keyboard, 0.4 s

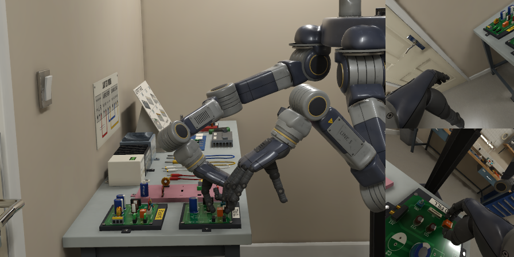R 57 505 1685, 2 100 2, 100 -2 -3, 23, tips 15 28 124, 24 66 126, 7 66 125, -10 40 63, -22 39 56. L 124 384 1335, 0 100 0, 99 0 13, 96, tips 15 12 123, 21 -106 124, 4 -106 125, -13 -107 122, -28 -104 102. Base. Camera 1339, -1 17 99, 100 3 0

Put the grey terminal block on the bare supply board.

R> a5 r31 w27 thumb 0 0 1 index -1 1 0 ring 0 0 2 little 0 -1 3
